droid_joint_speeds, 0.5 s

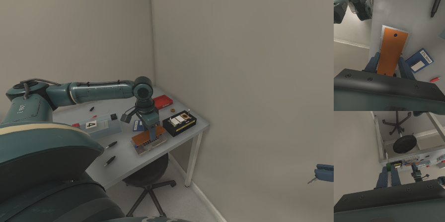R joints 112 70 -106 124 118 -49 -25, 409 -146 190, 21 67 -71, -95 32 2, 10. L joints 74 78 -76 124 86 -90 27, 356 327 66, 1 0 -100, 32 95 0, 51. Torso joints 315. Base. Head 36 37. Camera 100 51 458, 65 47 -60, 58 -81 0

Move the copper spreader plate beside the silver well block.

[0.00, 0.00, 0.00, 0.00, 0.00, 0.00, 0.00, 1.00, -0.11, 0.00, -0.06, -0.02, -0.11, 0.13, 0.00, 0.64, 0.000, 0.000, 0.000, 0.000, 0.00, 0.00]
